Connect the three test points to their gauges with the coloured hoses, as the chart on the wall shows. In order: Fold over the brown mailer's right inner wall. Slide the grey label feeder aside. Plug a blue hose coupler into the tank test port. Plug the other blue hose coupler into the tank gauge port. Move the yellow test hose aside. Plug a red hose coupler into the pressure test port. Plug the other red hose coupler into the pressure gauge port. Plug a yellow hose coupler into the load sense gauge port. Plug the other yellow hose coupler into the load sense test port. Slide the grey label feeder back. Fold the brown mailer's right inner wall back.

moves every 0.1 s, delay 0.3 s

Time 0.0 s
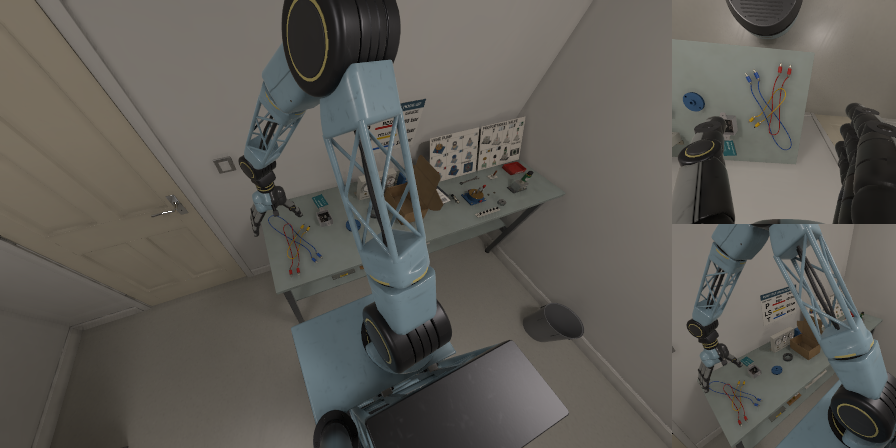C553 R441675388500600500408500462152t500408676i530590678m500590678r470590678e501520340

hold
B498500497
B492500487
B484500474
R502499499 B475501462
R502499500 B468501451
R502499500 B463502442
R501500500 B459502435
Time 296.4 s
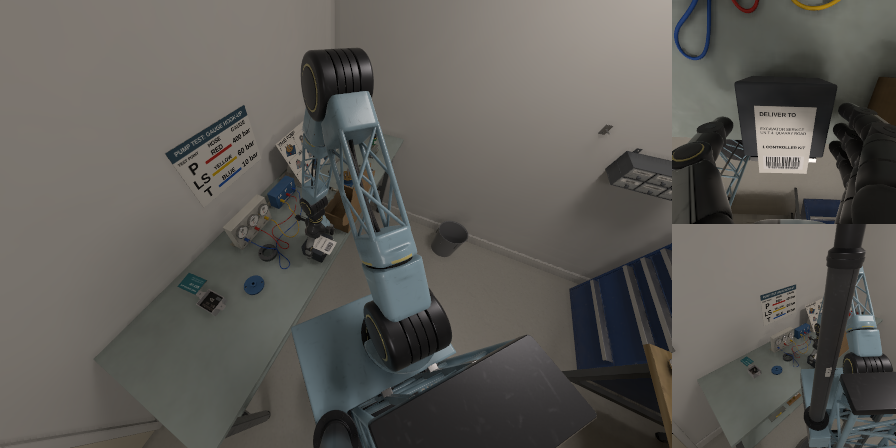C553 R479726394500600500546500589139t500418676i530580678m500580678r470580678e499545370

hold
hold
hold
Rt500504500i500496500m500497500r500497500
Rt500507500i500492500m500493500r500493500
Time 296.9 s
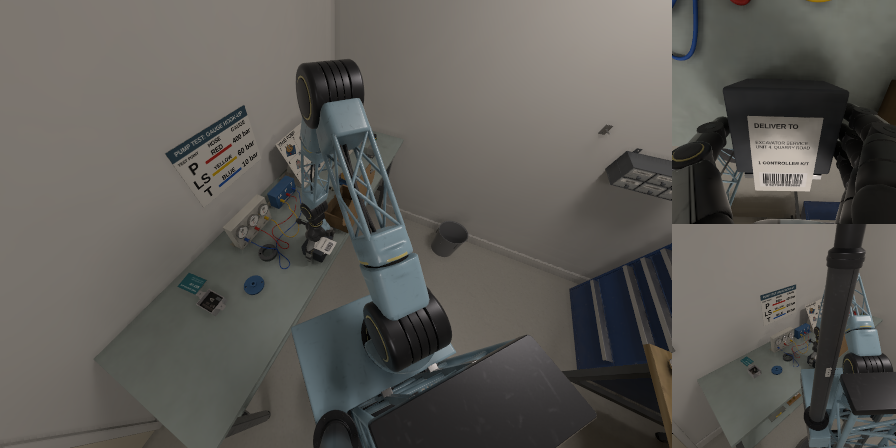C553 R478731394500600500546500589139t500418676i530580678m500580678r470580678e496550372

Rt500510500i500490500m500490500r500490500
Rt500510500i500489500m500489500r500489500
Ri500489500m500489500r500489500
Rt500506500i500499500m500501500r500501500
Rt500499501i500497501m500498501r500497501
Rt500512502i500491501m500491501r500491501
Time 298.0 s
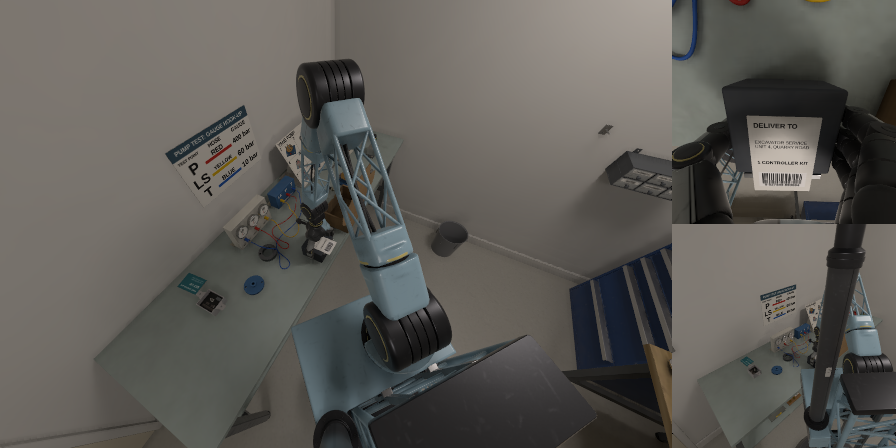C553 R478731394500600500546500589114t500430677i530567678m500568678r470568678e496550372

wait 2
R500498499
R500495499
R500490499
R500482499
R499473501
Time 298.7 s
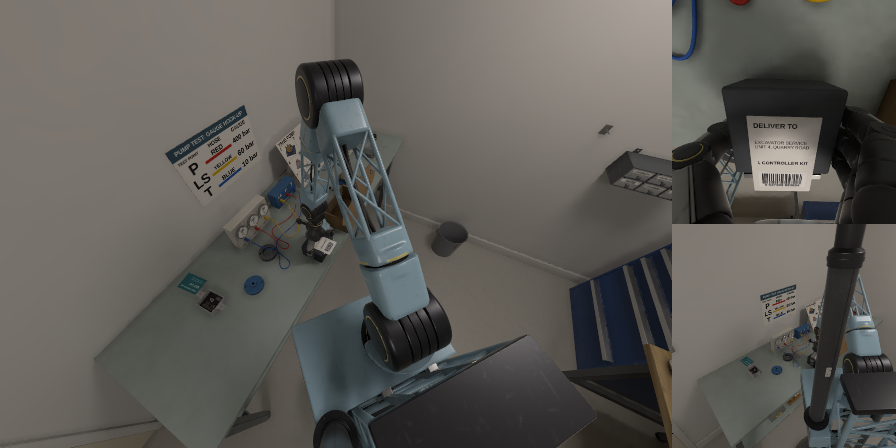C553 R478731394500600500546500589114t500430676i530567678m500567678r470568678e496550372

R497468503
R491464506500499500500e516481488
R484470511e511488492
R477479518501499501500e503499498
R471489521500498501500e497509504
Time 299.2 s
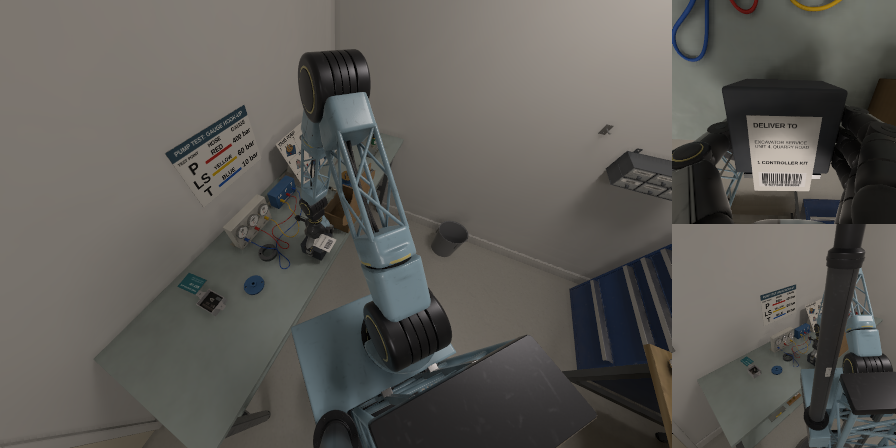C553 R478724394500600500546500589114t500430676i530566678m500567678r470568678e499544368

R467492525e495512506
R467493525501499501500e493514507
R470493527501499501500
R474493529501499501500
R479492534501499501500
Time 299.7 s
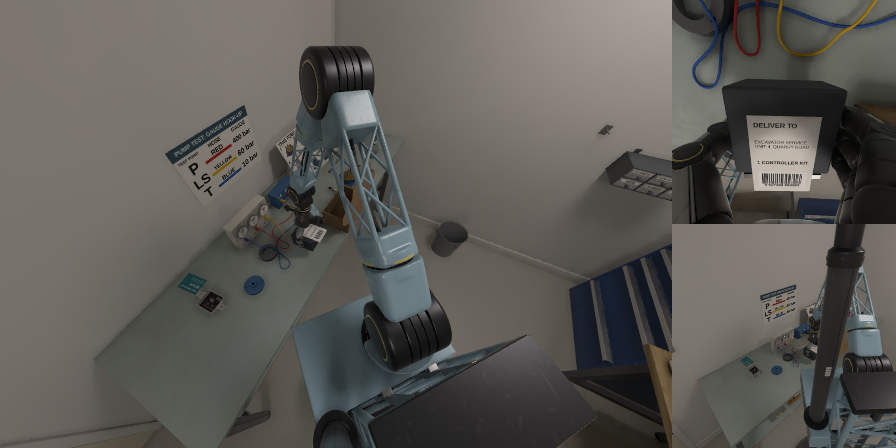C553 R465718403501600499543500590114t500430676i530566678m500567678r470568678e499544368

R484493536
R490493539
R496493539
R503492539
R508492538
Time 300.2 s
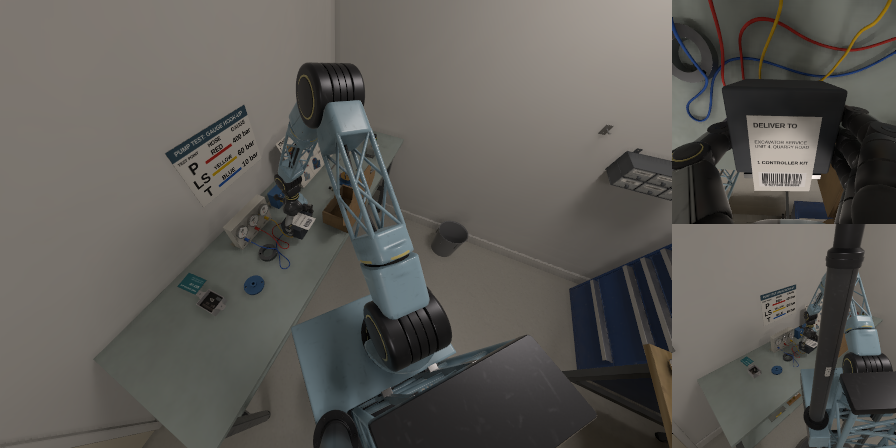C553 R452718420501600500542500591114t500430676i530566678m500567678r470568678e497552374

R514492538
R518492538e520514516
R520493537e521515516
R521492536501499501500e519515515
R521492535501498501500e516514513
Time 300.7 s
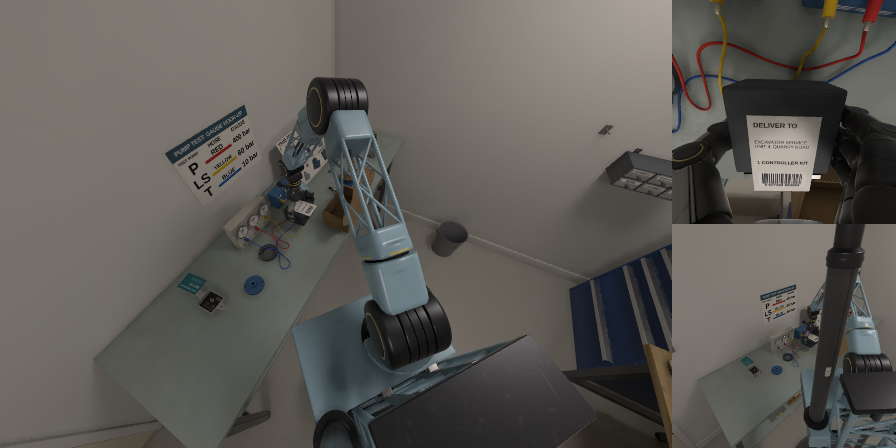C553 R454718441501600500542500591114t500430676i530566678m500567678r470568678e501561381

R522492534501498501500
R522494531501498501500
R520496527
R514501519501499500500
R508505512501499500500
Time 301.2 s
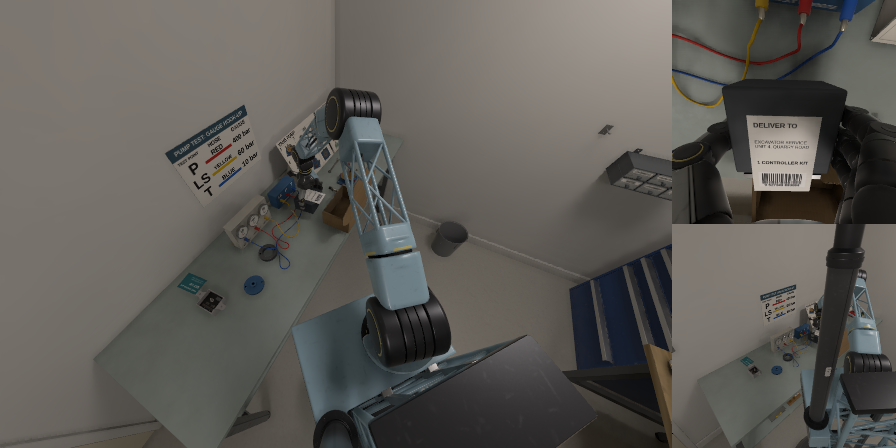C553 R465718460501600499540500592114t500430676i530566678m500567678r470568678e511570389

R503507505
R501506502
R500503499
R500499499
hold
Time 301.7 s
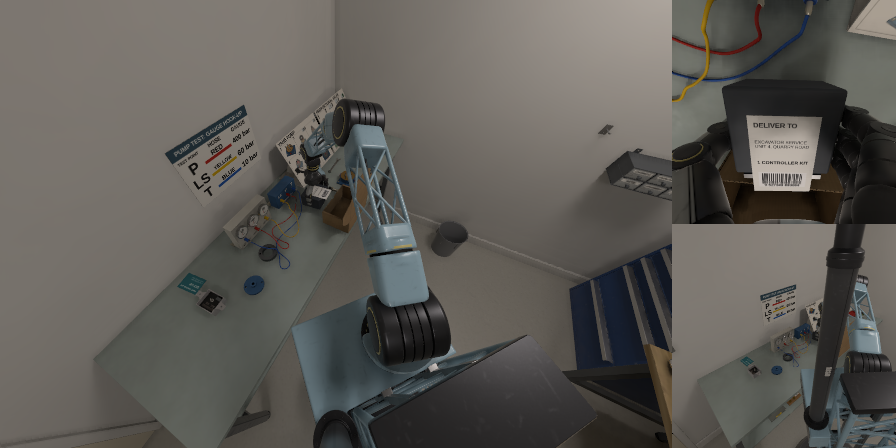C553 R471723470501600499538500593114t500430676i530566678m500567678r470568678e514578393

hold
hold
hold
hold
R500491498
hold
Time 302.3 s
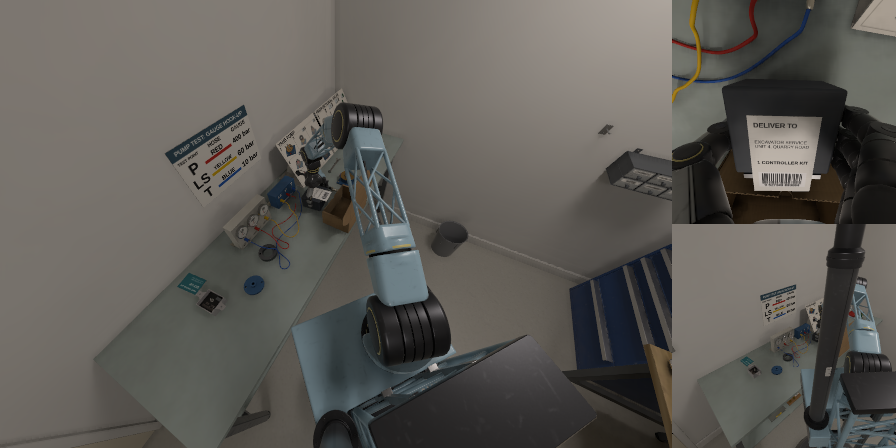C553 R471726470501600500538500593114t500430676i530566678m500567678r470568678e513580394

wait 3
R501494499
R501497499
R501499499
R500498499
R500498499501500501500
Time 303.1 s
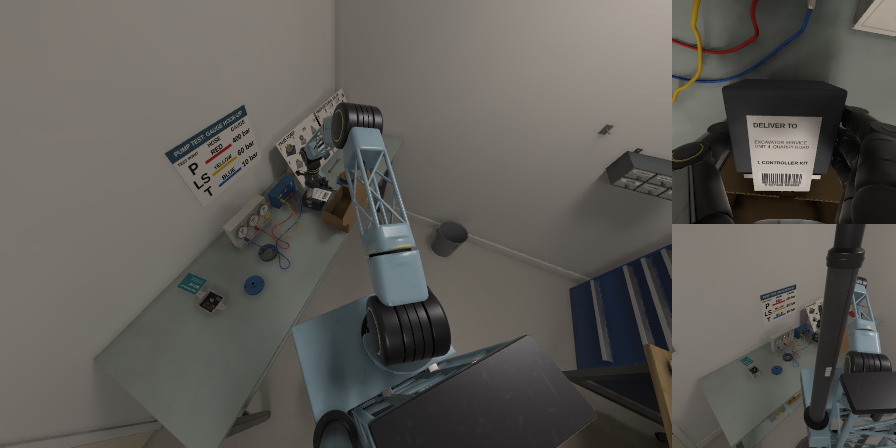C553 R471726470501600500538500593114t500430676i530566678m500567678r470568678e513580394

R500498499
R501498499
R500498499
R500497499
R500497499
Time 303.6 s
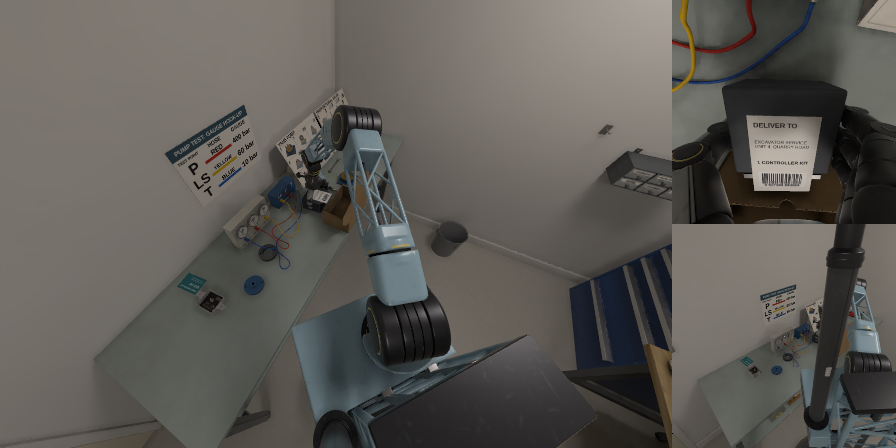C553 R471729470500600500538500592114t500430676i530566678m500567678r470568678e513582394

R500497500
R500498500
R500499500
R500493500
hold
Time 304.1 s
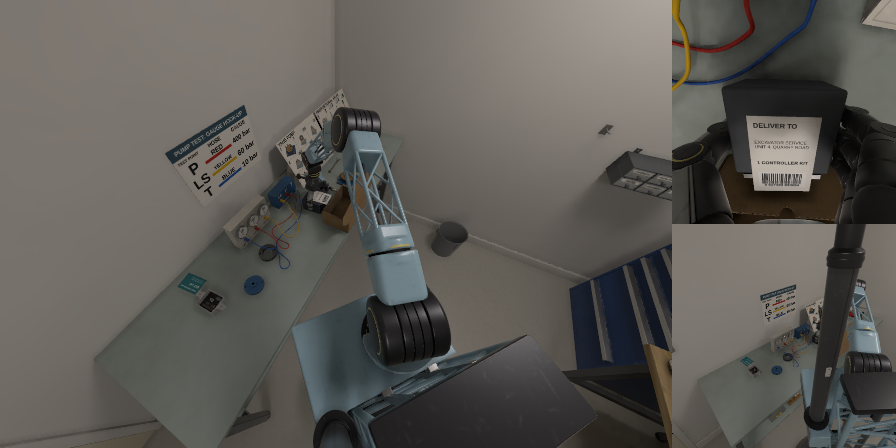C553 R471731470500600501538500593114t500430676i530566678m500567678r470568678e513584395

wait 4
R500494499
R500495499
R500497499
hold
hold
hold
R500499499
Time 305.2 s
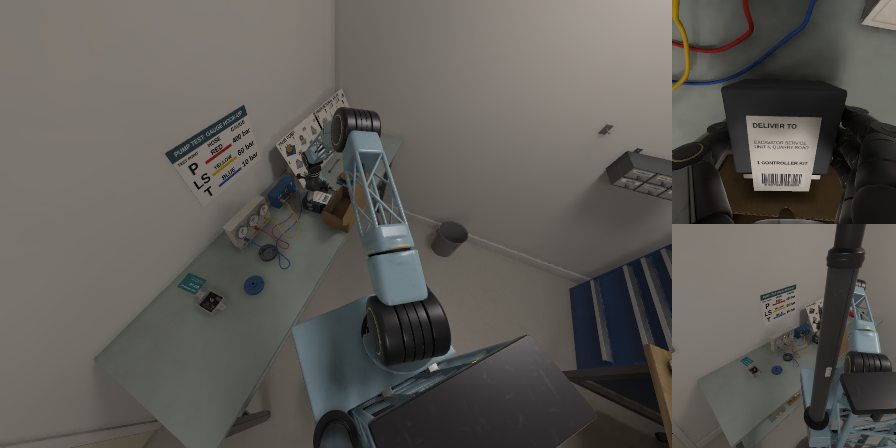C553 R471731471500600501538500593114t500430676i530566678m500567678r470567678e513584395

R500501499
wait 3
R500493500
hold
R500494500
hold
R500492499
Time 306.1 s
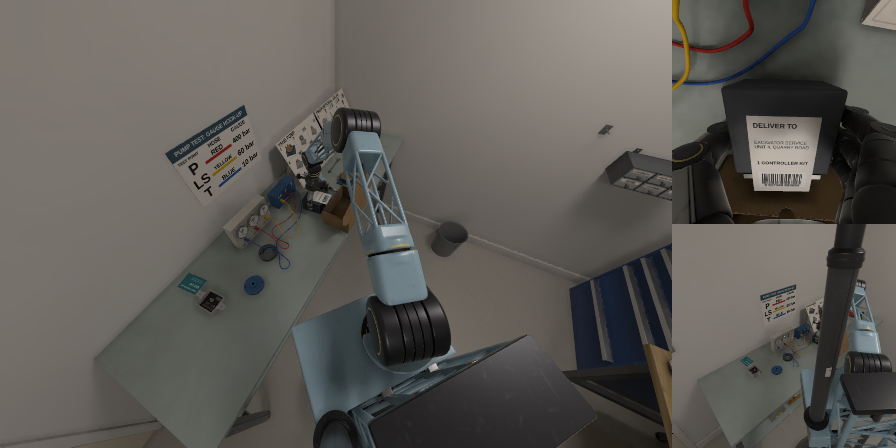C553 R471731470500600500538500593114t500430676i530566678m500567678r470567678e513584395

hold
hold
hold
R500492499
hold
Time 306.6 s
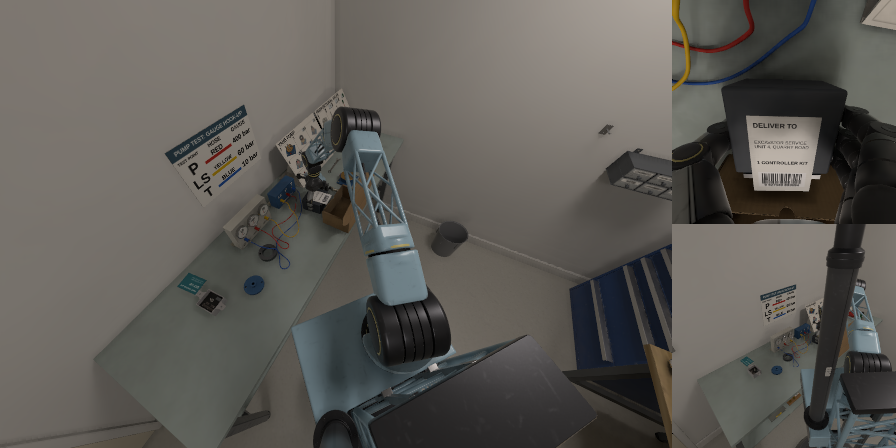C553 R471731470500600501538500592114t500430676i530566678m500567678r470567678e513583395

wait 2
R501499499t500525501i500484501m500484501r500484501
Rt500510501i500494500m500494500r500494500
Rt500499500i500501500m500501500r500501500
hold
Ri500501500m500501500r500501500
Rt500500501
Rt500498500i500502500m500502500r500502500
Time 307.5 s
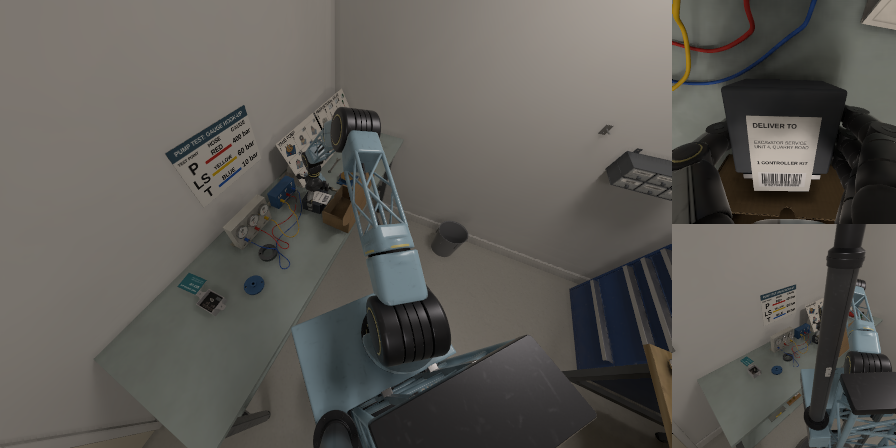C553 R471731470500600501538499592117t500428676i530568678m500568678r470569678e513584395

R500500500t500494500i500507500m500506500r500506500
Rt500491499i500510500m500509500r500509500
Rt500492500i500510500m500509500r500509500
hold
Rr500502500
hold
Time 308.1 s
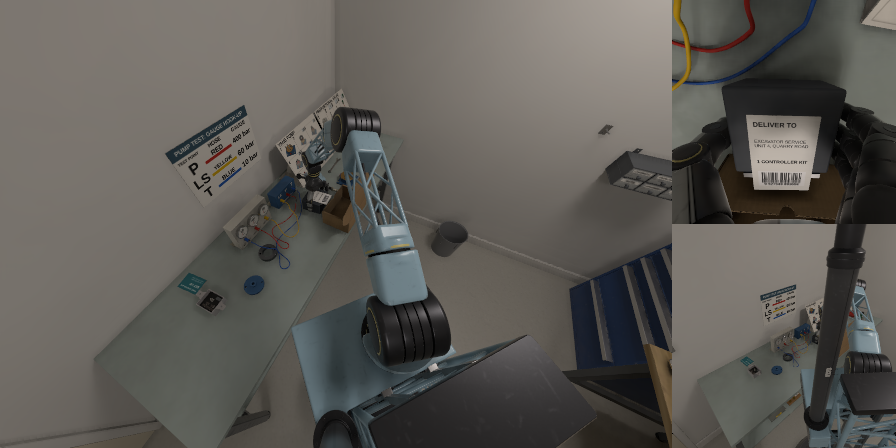C553 R471731470500600501538499592132t500421676i530576678m500576678r470577678e513584395

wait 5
R500500500
hold
hold
R500500500
hold
hold
R500500500
R500499501
R500491501
R500479500t500503500i500498500m500498500r500498500
R501469498t500507500i500495500m500495500r500494500
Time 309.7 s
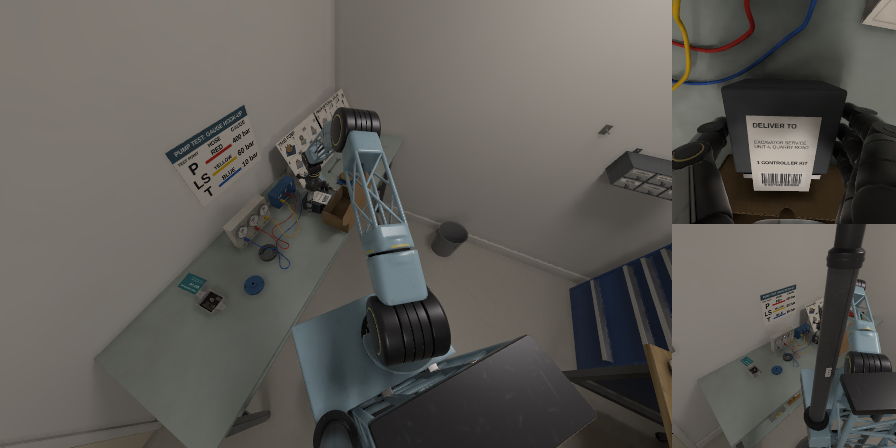C553 R471731470500600501538499593139t500417676i530580678m500580678r470580678e513584395

R502464495t500510500i500491500m500492500r500491500
R506462489499501499500t500510500i500490500m500490500r500490500
R511461481t500508500i500489500m500489500r500490500
R518465470499502499500t500506500i500489500m500489500r500489500e514458480
R525471460498502498500t500505500i500489500m500489500r500489500e516457478
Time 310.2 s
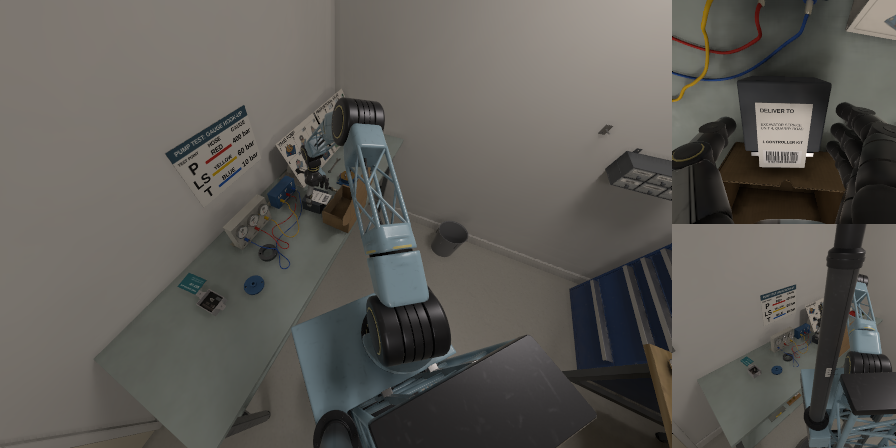C553 R472720470500600501538499592128t500423676i530575678m500575678r470575678e514575392

R530483453498503498500t500506500i500489500m500489500r500488500
R531493449498503498500t500507499i500489500m500489500r500489500
R530503449498503498500t500509499i500489500m500489500r500488500
R528510454498503498500t500509500i500488500m500488500r500489500
R522515465t500510500i500488500m500488500r500488500
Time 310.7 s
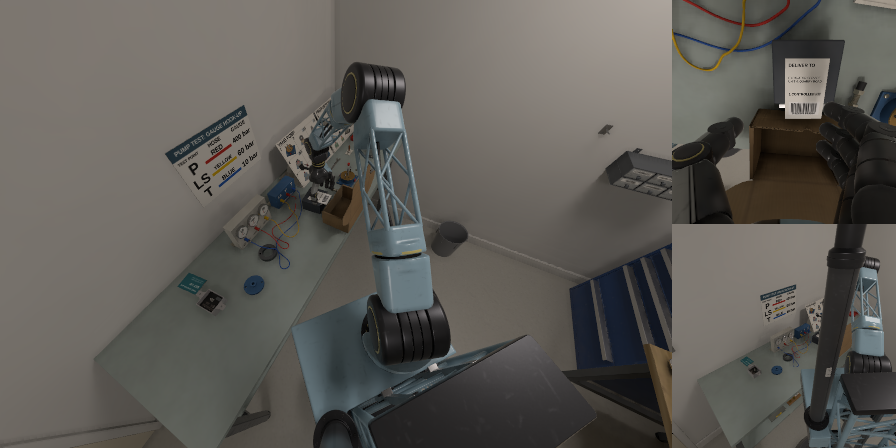C553 R482704453502600500541499591102t500433676i530559678m500558678r470558678e520553381

R515516476498501499500t500510500i500488500m500488500r500488500
R508514487t500510500i500488500m500488500r500488500
R503510495t500510500i500488500m500488500r500489500
Rt500511500i500495500m500495500r500495500
R500501500t500512500i500495500m500495500r500496500
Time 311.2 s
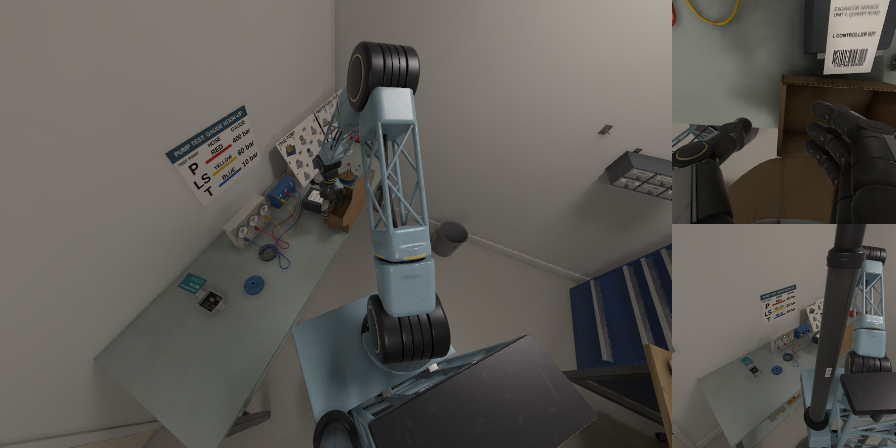C553 R495709432504600498545500589072t500445676i530541678m500541678r470541678e522544375

Rt500512500i500496500m500497500r500496500
Rt500512500m500497500
Rt500502500i500499500r500499500
Rt500507498i500495499m500495499r500495499
R500500500t500502500i500498500m500498500r500498500
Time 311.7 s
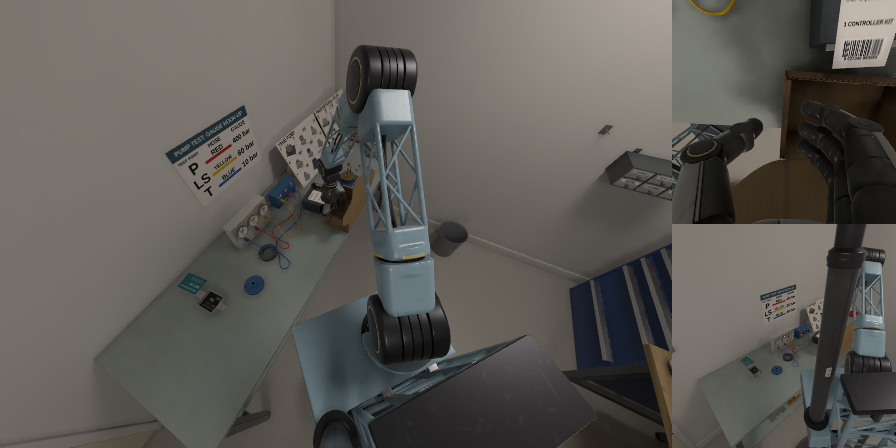C553 R496711430505600497545500589045t500461676i530530678m500530678r470530678e522545376

R499503501500501500500t500504500i500498500m500498500r500498500
R497507502t500503501r500499501e499506504
R496513503500501500500t500504500e497511507
R496518503i500499500m500498500r500499500e494514509
R497522502501501500500t500509498i500495499m500494499r500495499e493515511
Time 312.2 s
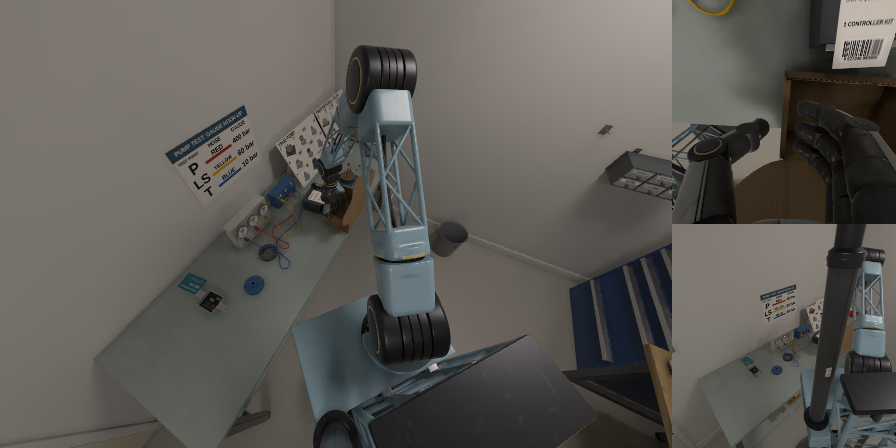C553 R496712431505600497546500589034t500468675i530526678m500526678r470526678e521546376

R499522501t500502500i500500501m500500501r500500499e494515510
R500522500m500501500r500501500e495515510
R500520500i500502501
R500516500500500500500t500498501
R500510499m500501500
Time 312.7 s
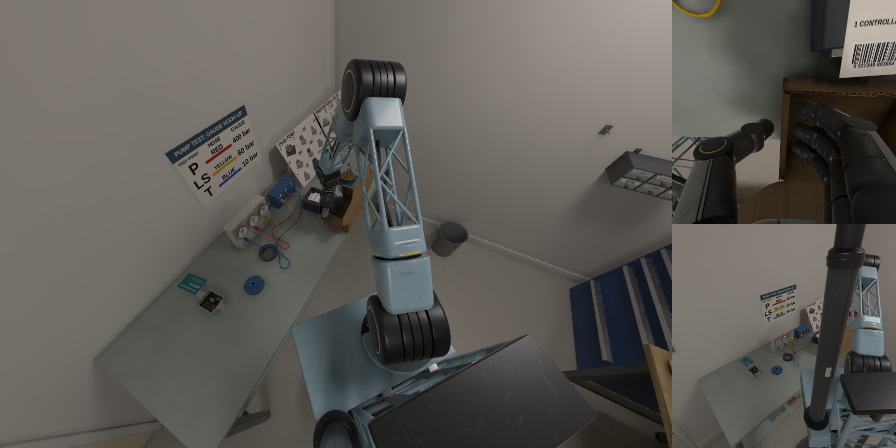C553 R494721432505600498547500588024t500475675i530523677m500523678r470523677e519553381

R500504499
R500501500
hold
Rt500504500i500496500m500498501r500498501
Rt500505500i500494500m500496501r500496501
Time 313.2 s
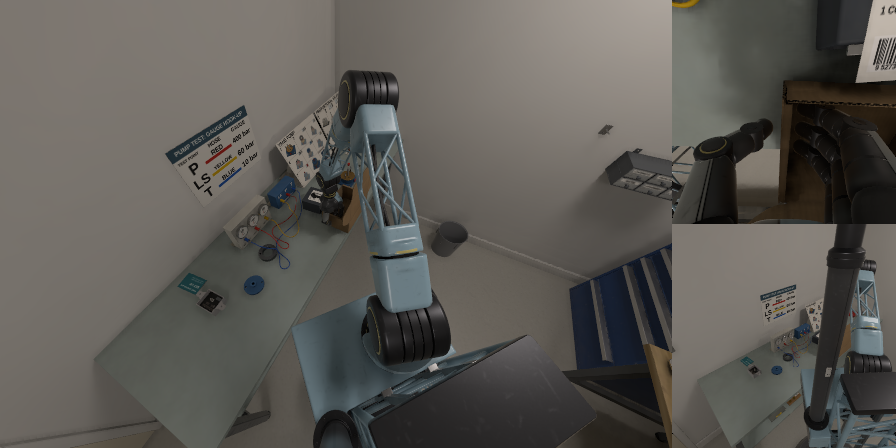C553 R494729431505600497547500588029t500473676i530525678m500525678r470525678e517558384

Rt500505500m500495500r500495500
Rt500505500i500494500m500494500r500494500
Rt500505500i500494500m500494500r500494500
Rt500505500i500494500m500494500r500494500
Rt500505500i500494500m500494500r500494500
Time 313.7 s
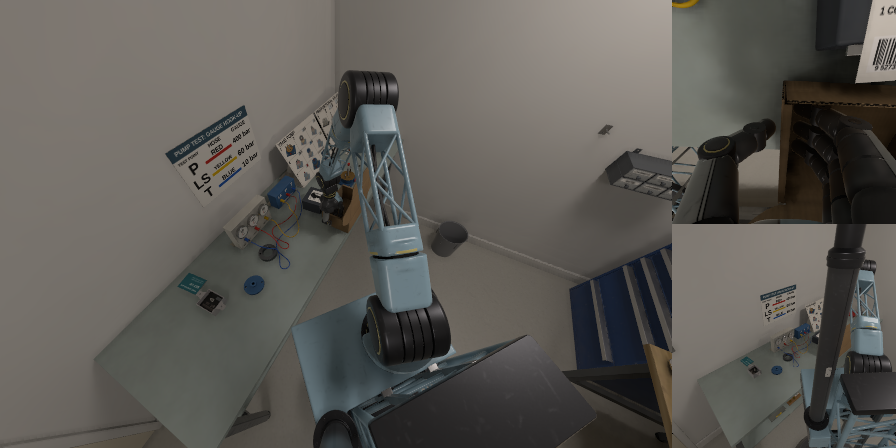C553 R494729432505600498547500588021t500477676i530520678m500521678r470521678e517558384

Rt500505500i500499500m500494500r500494500
Rt500505500m500494500r500494500
Rt500504499i500496499m500497499r500497499
Rt500514493i500490496m500492496r500492496
Rt500524487i500486494m500487493r500487493
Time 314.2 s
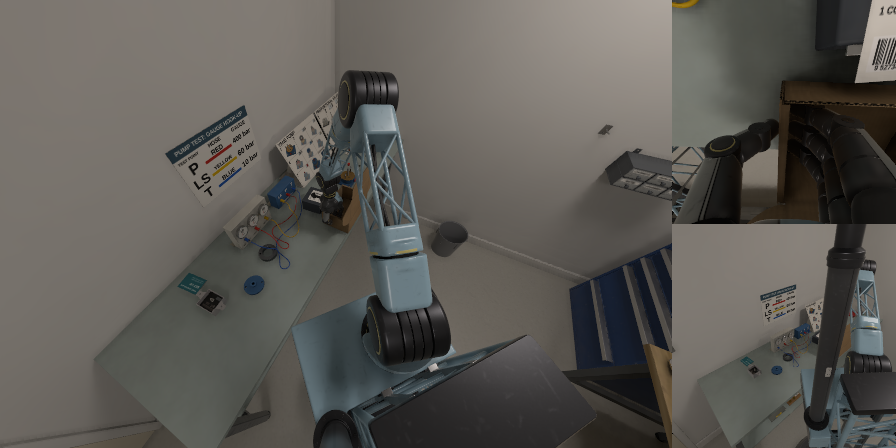C553 R494729432505600498547500588007t500483676i530514679m500513679r470513679e517558384

Rt500527485i500485494m500485493r500485493
Rt500527486i500485494
Rr500485494
hold
hold
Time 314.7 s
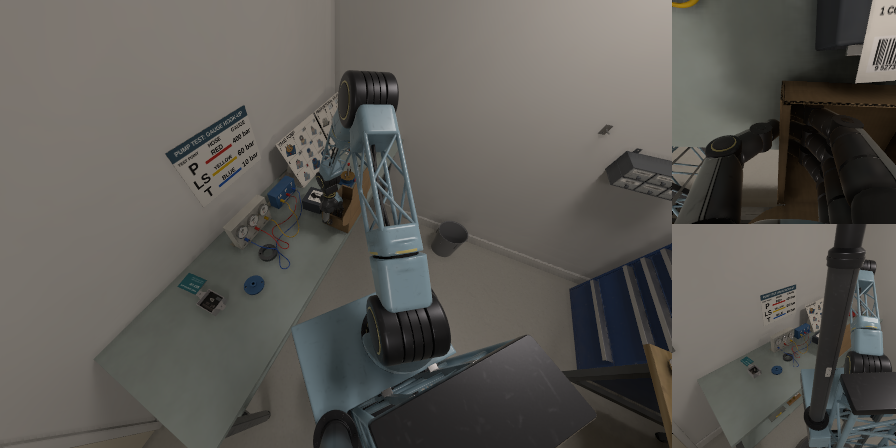C553 R494729432505600498547500588003t500485675i530511678m500512678r470512678e517558384

R500498500501500499500
R500494500503500498500
R499489499506500497500
R499484498507500496500
R499475498508500495500
R500469498508500495500
R500464498507499496500t500524487i500484493m500484493r500483492
R500463497505498497500
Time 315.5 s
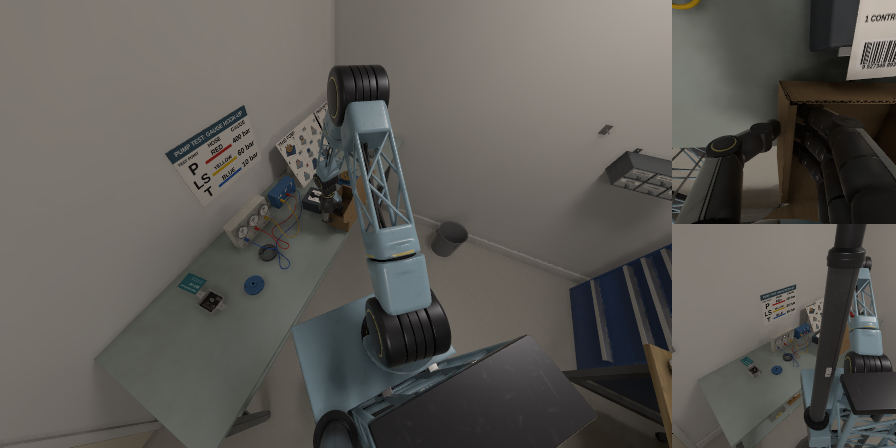C553 R494725432508600505547492588003t500486675i530512678m500512678r470513678e510553379

R502469491504494497500
R503477485503490497500
R504487478502486498500
R506494474501482499500
R507499471500480500500
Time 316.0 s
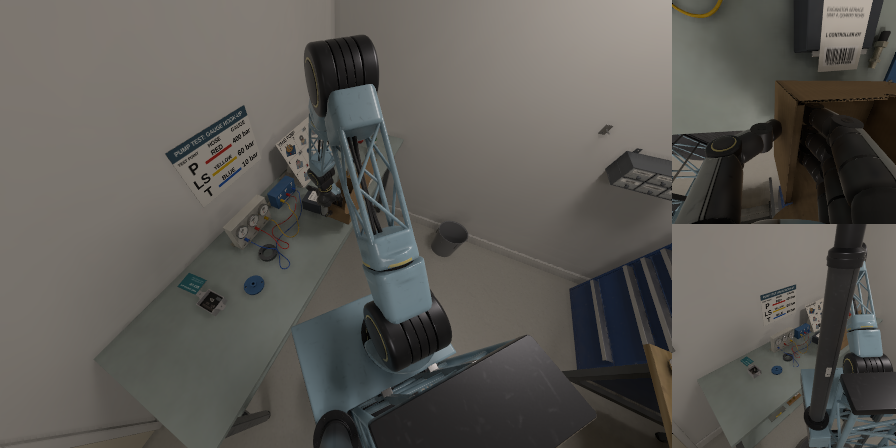C553 R494707430513598517542479588003t500486674i530512679m500513679r470513679e501539364

R507499470500479500500
R507500469500479499500
R507499470500479499500
R507500470500479499500
R506500472500479500500
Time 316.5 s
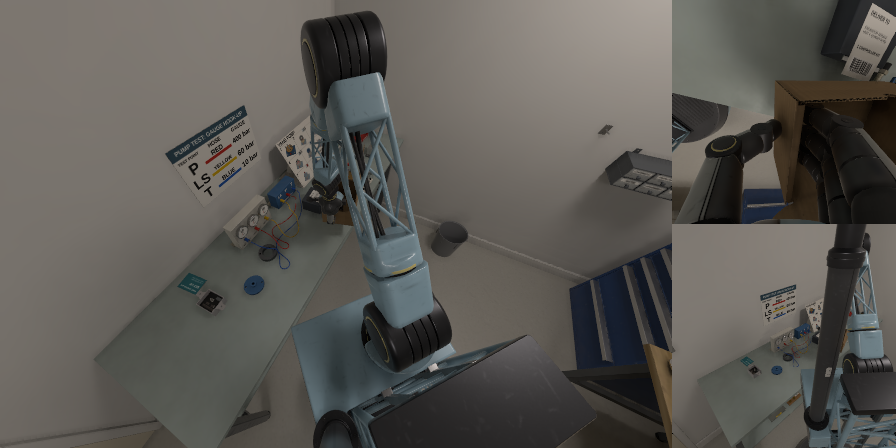C553 R497704416508597522511477597003t500486674i530512679m500513679r470513679e502530356

R502500477499480500500t500523488i500483492m500483492
R497499484499480500500
R491499494500479500500
R485500501500479500500
R481500506500480500500
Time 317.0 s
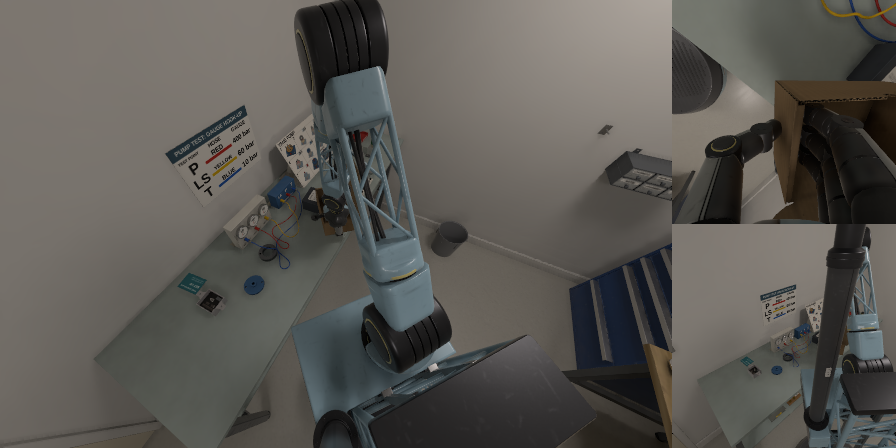C553 R500704401499597523473478594003t500486674i530512679m500513679r470513679e502526351

R481500509500482500500
R482500510500482500500
R481500509500482501500
R481499510500482501500
R480499510500481501500e535510518
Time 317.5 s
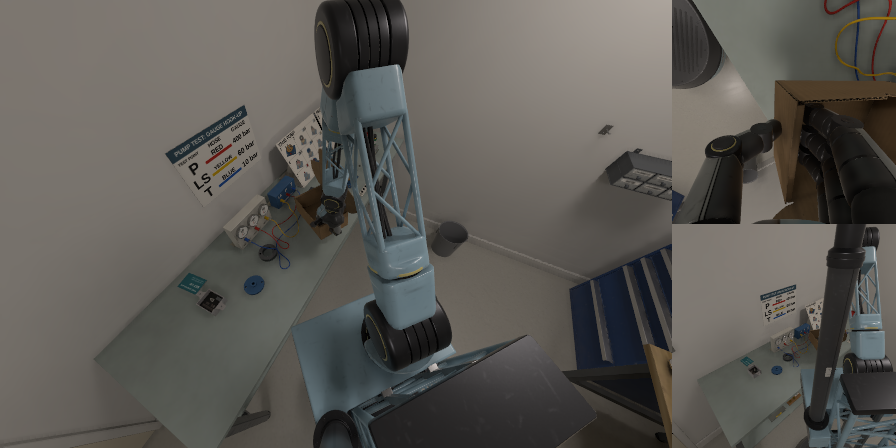C553 R492704401492597521441478577003t500486674i530512678m500513679r470513679e509526353

R479500511500481501500t500523489r500482491e530513518
R480504509500482501500e526517520
R484509508500485500500
R489516506499489499500
R492523503499494498500
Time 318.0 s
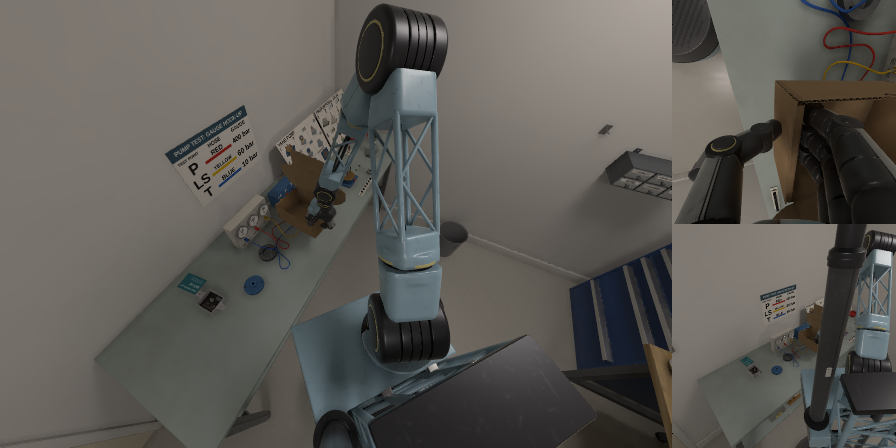C553 R481704406485598516418479553003t500486674i530512678m500513679r470513679e527531363

R496528501499497498500
R498529501499499497500
R501528500499500496500
R500524501499500495500
R499519500498500494500
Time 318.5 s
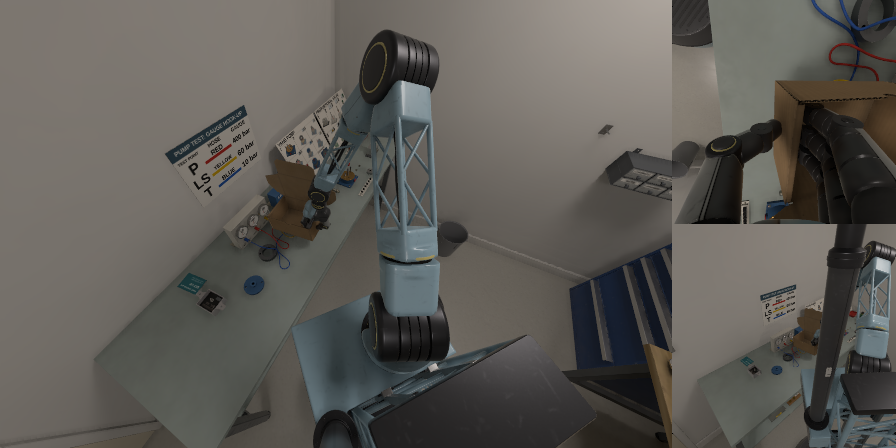C553 R475714409486598511409483537003t500486674i530512678m500513679r470513679e528542374

R499515500498501493500
R500511500498501493500
R499507500498500494500
R499504500498500496500r500484493
R500503500499500497500e500506503
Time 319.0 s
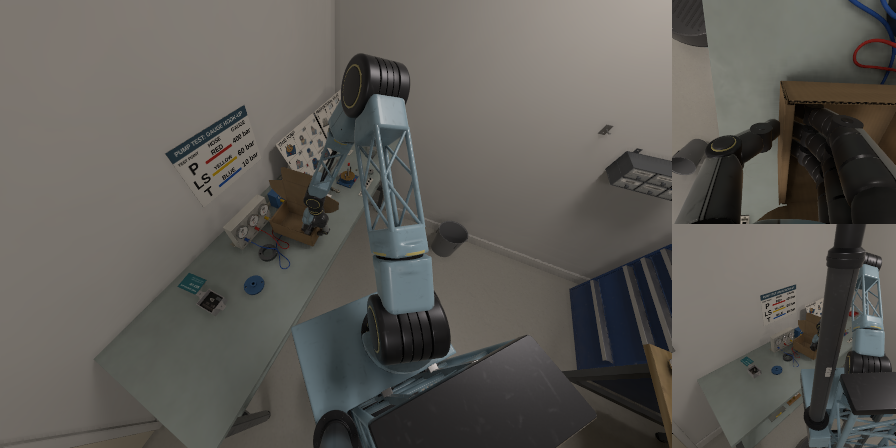C553 R475726409495600507408493538003t500485675i530512678m500512678r470512678e519551380

hold
hold
hold
hold
R500500500500499500500t500516493i500491496m500491496r500491496
